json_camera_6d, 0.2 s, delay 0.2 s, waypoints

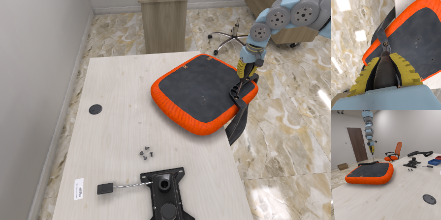R 347 -155 899, 2 62 79, -98 18 -12, 17. Base. Camera 854, -2 -63 -78
{"arm": {"position": [0.347, -0.155, 0.899], "rotation": [0.216, 0.764, -0.608, -0.976, 0.181, -0.119], "gripper": 0.017}, "base": [0.000, 0.000, 0.000]}

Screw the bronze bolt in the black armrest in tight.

{"arm": {"position": [0.347, -0.156, 0.900], "rotation": [0.884, 0.356, -0.302, -0.467, 0.697, -0.545], "gripper": 0.004}, "base": [0.000, 0.000, 0.000]}
